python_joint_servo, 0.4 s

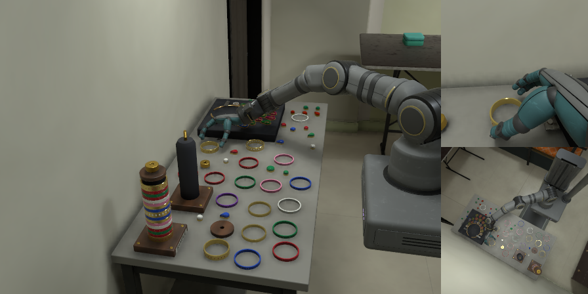R joints 47 81 13 45 67 46 -56, 630 -266 32, 36 65 -67, 91 -40 10, 68, tips 13 -1 105, 18 80 106, 3 80 105. Torso joints 539. Base. Camera 262 980 709, 23 -85 -48, -97 -24 -4
arm.servo_j([0.817, 1.414, 0.229, 0.787, 1.169, 0.798, -0.973])
arm.gripper.move(0.068)
arm.move_thumb(0.013, -0.001, 0.105)
arm.move_index(0.018, 0.080, 0.106)
arm.move_middle(0.003, 0.080, 0.105)
torso.move(0.539)
base.move(0.000, 0.000, 0.000)

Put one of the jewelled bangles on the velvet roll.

arm.servo_j([0.803, 1.455, 0.239, 0.761, 1.175, 0.781, -0.989])
arm.gripper.move(0.061)
arm.move_thumb(0.013, 0.000, 0.105)
arm.move_index(0.018, 0.079, 0.106)
arm.move_middle(0.004, 0.080, 0.105)
base.move(0.000, 0.000, 0.001)
